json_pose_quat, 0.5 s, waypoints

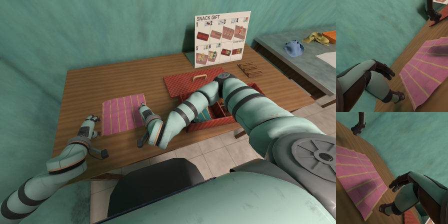R 406 -15 80, 42 -1 -91, 89 23 40, 44, tips 12 11 105, 18 67 105, 3 67 106. L 405 196 76, 45 0 -89, -89 10 -45, 43, tips 12 -12 105, 18 -67 105, 3 -67 105. Base. Head -17 52. Camera 132 -21 543, 48 -18 -86, -29 -96 4
{"right": {"position": [0.406, -0.015, 0.080], "rotation": [0.172, 0.607, 0.766, 0.126], "gripper": 0.044, "thumb": [0.012, 0.011, 0.105], "index": [0.018, 0.067, 0.105], "middle": [0.003, 0.067, 0.106]}, "left": {"position": [0.405, 0.196, 0.076], "rotation": [0.172, -0.651, 0.723, -0.156], "gripper": 0.043, "thumb": [0.012, -0.012, 0.105], "index": [0.018, -0.067, 0.105], "middle": [0.003, -0.067, 0.105]}, "base": [0.000, 0.000, 0.000], "head": [-0.300, 0.902]}

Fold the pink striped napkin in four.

{"right": {"position": [0.456, -0.011, 0.066], "rotation": [0.044, 0.657, 0.752, 0.039], "thumb": [0.013, 0.011, 0.105], "index": [0.018, 0.068, 0.106]}, "left": {"position": [0.454, 0.191, 0.066], "rotation": [0.049, -0.661, 0.748, -0.042], "thumb": [0.012, -0.011, 0.105], "middle": [0.003, -0.068, 0.105]}}
